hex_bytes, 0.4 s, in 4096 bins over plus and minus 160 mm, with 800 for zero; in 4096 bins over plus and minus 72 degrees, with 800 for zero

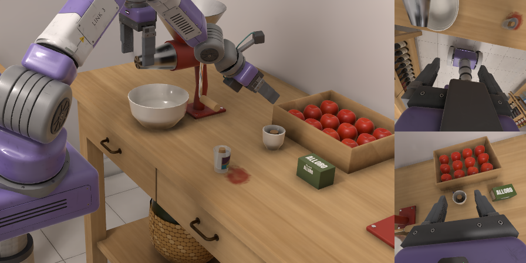R 185 642 1494, 65 67 37, 50 0 -87, 65. L -128 557 1504, 0 100 0, 55 0 -84, 94. Camera 819, 1 45 89, 100 -3 0

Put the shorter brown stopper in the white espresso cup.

8048027E6807803804000800801800800800800000
